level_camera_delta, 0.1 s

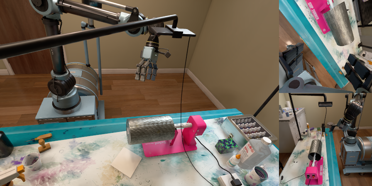R 75 395 625, -8 90 -43, -50 -41 -76, 120. Camera 679, 7 61 79, 99 -11 0

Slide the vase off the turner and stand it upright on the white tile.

R509514468490483505500
